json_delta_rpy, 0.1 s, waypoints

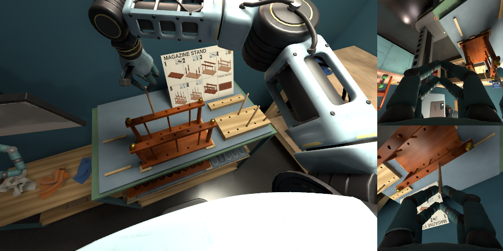R 529 12 1150, 24 -9 -97, 44 90 3, 4, tips 19 -9 131, 19 11 131, -19 5 131, -19 -7 130. L 346 383 1103, -30 -53 -79, 87 -50 0, 0, tips 19 8 130, 19 -5 131, -19 -7 130, -19 6 130. Base. Head -16 57. Camera 121 -17 1472, 53 -16 -84, -28 -96 0

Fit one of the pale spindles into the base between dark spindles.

{"right": {"position": {"x": 0.1, "y": 0.6, "z": -49.6}, "rotation": {"roll": 0.1, "pitch": 0.0, "yaw": 0.1}, "grip": 0.00, "thumb": {"thumb_x": 0.0, "thumb_y": 7.3, "thumb_z": -2.8}, "index": {"index_x": 0.0, "index_y": -11.6, "index_z": -4.9}, "middle": {"middle_x": 0.0, "middle_y": -8.7, "middle_z": -3.9}, "ring": {"ring_x": 0.0, "ring_y": 8.2, "ring_z": -3.9}}, "left": {"position": {"x": -0.1, "y": -0.5, "z": 0.3}, "rotation": {"roll": -0.2, "pitch": 0.2, "yaw": -0.6}, "thumb": {"thumb_x": 0.0, "thumb_y": -2.3, "thumb_z": -1.0}, "index": {"index_x": 0.0, "index_y": 3.4, "index_z": -1.4}, "middle": {"middle_x": 0.0, "middle_y": 4.0, "middle_z": -0.9}, "ring": {"ring_x": 0.0, "ring_y": -2.9, "ring_z": -1.0}}, "base": {"forward": 0.0, "left": 0.1, "turn_left": 0.0}, "head": {"pan": 0.2, "tilt": 0.0}}
